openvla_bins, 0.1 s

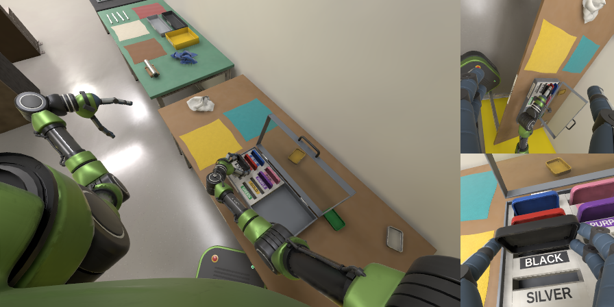R 57 52 964, 69 -8 71, 49 78 -39, 91, tips 0 -55 145, 12 57 146, -12 50 147. L -446 -140 755, 50 26 82, 53 -85 -5, 126, tips 0 75 145, 12 -74 147, -12 -74 147. Base. Camera 1774, 0 -53 -85

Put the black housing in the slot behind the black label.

128 129 129 128 128 128 155 128 128 128 128 128 128 128 128 128 128 128 128 128 128 128 255 128 128 128 128 128 128 128 128 128 128 128 128
